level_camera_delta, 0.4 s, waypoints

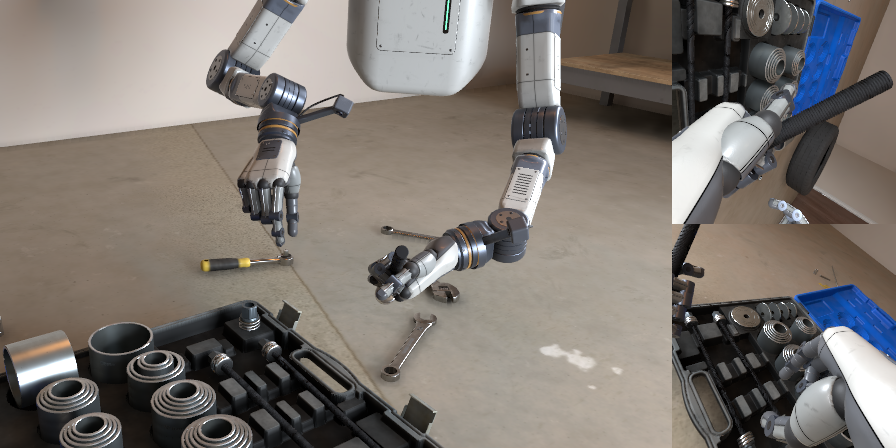R -57 391 920, 17 97 -19, -28 -14 -95, 23, tips 15 21 124, 15 74 125, 6 43 74, -10 40 66, -21 39 59. L 44 371 819, -93 -35 4, 32 -78 55, 0, tips 64 -96 79, 22 -42 57, 5 -43 52, -12 -42 49, -29 -43 58. Camera 643, 2 38 93, 100 -4 0

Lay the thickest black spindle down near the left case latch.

R523479490496532492501t500500500i500500500m500501499r500500500l500500499 L489498477525478508500t501500501i501498500m501498501r500499499l500498499
